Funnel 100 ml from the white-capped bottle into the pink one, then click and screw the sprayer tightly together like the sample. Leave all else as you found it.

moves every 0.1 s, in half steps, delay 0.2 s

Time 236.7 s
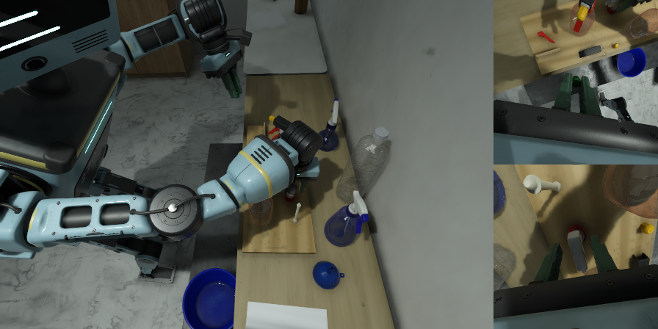C555 R520668348500600500400500505044e456615306 L482620399528594482446500416013e445603475

R500506500
hold
hold
R500498500500500500460
R500498500500500500460
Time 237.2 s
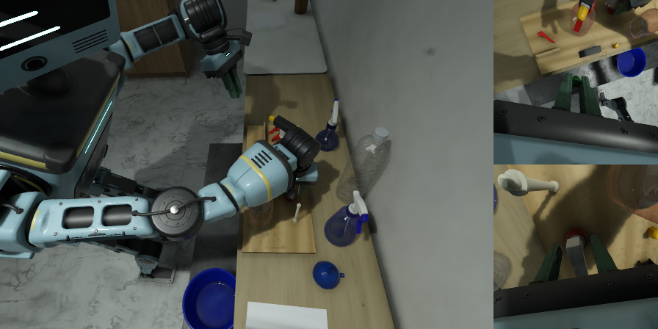C555 R520672348500600500400500505044e455617306 L482620399528594482446500416013e445603475

R500500500500500500463
hold
hold
hold
hold
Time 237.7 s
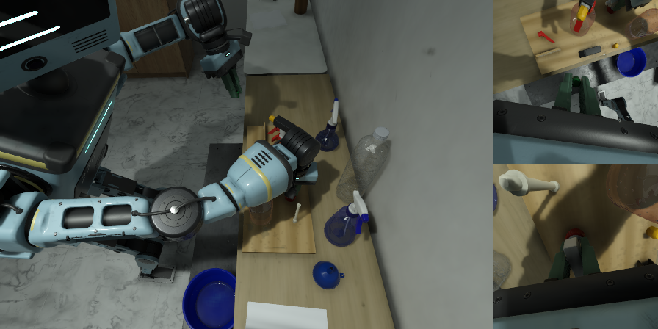C555 R520671348500600500400500505017e455617306 L482620399528594482446500416013e445603475

hold
hold
hold
hold
hold
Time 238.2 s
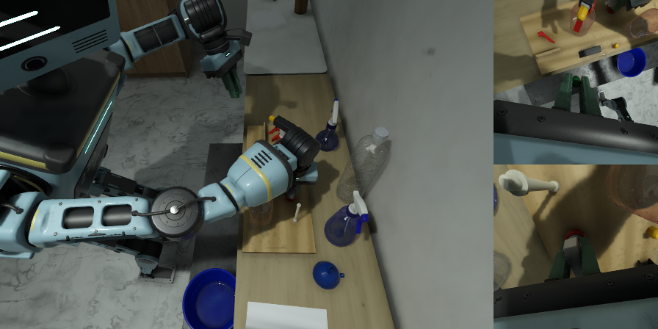C555 R520671348500600500400500505017e455617306 L482620399528594482446500416013e445603475

hold
hold
hold
R500490500
R500478500
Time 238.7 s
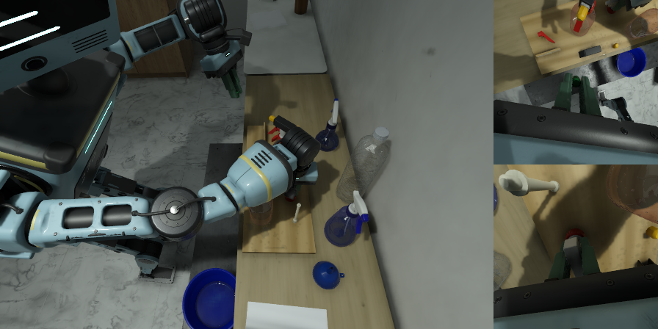C555 R520671348500600500400500505017e455617306 L482620399528594482446500416013e445603475

R503454501
R500436500502500499500
R495420498504500498500
R490410496506498500500
R481402497512496497500
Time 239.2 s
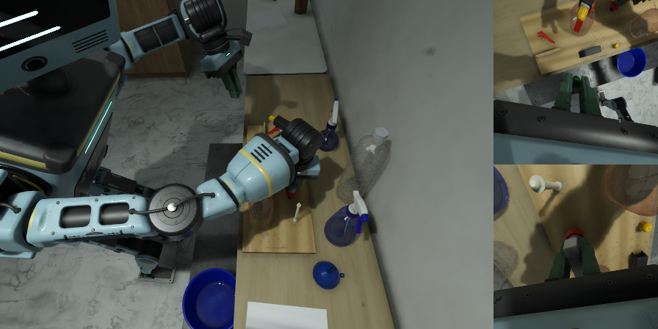C555 R520663348500600500400500505017e456613305 L482620399528594482446500416013e445603475

R474398495517496495500
R469398493520494496500
R466396492520494496500
R465398493522494495500
R462404492524494495500
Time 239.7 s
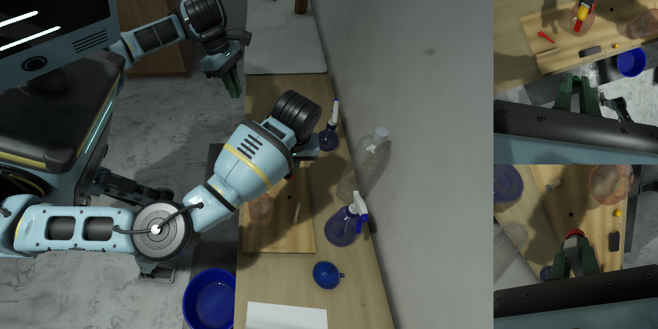C555 R515637347504599512400504502017e456604292 L482620399528594482446500416013e445603475

R455416491527492493500
R446428490533490491500
R436448486540490488500
R426464483548488485500
R416480481553486480500
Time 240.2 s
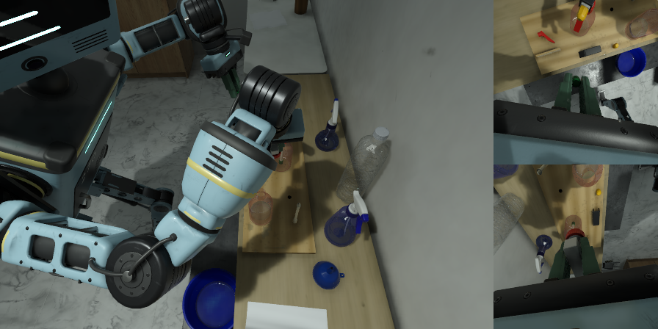C555 R503612345509593536401511496017e453601276 L482620399528594482446500416013e445603475

R409488479554486480500
R405496479556488479500
R407504478555488477500
R408514477555488475500e381590411
R417522478549490478500e367560410
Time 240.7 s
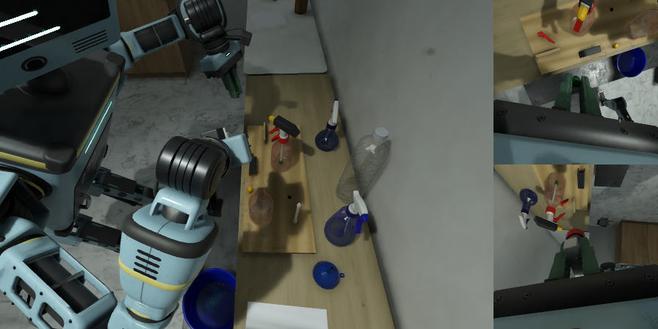C555 R480607340518564575405532496017e438622250 L482620399528594482446500416013e445603475

R437520483539494484500e388536434
R459514489526496489500
R483508496
R496504500
R500502500500500500500
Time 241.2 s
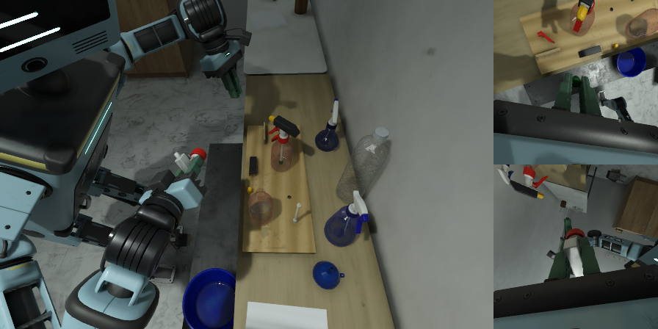C555 R461610335520527594413548505017e409637232 L482620399529594482446500416013e445603475

hold
hold
hold
hold
B500498500
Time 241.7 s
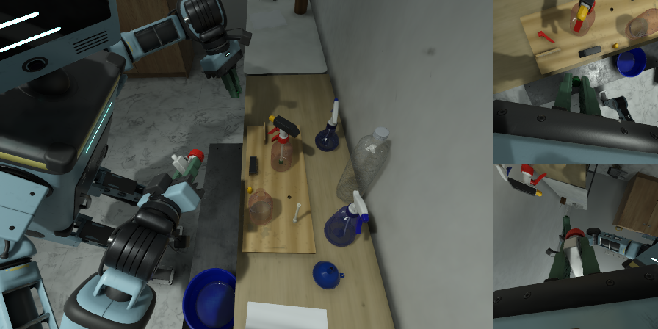C555 R460611335520526594413549505017e408638232 L482620399528594482446500416013e445603475

B500492500
B500485500
R500500496 B499477500
B499472500
B499469500
